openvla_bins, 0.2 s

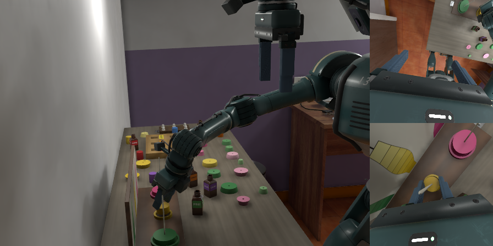R -63 218 1070, -33 79 51, 58 -26 78, 36. L 163 -79 697, 4 96 27, -9 -27 96, 110. Base. Camera 554, -4 -96 -27

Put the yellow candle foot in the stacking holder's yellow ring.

128 133 130 128 128 128 78 128 128 128 128 128 128 255 128 128 128
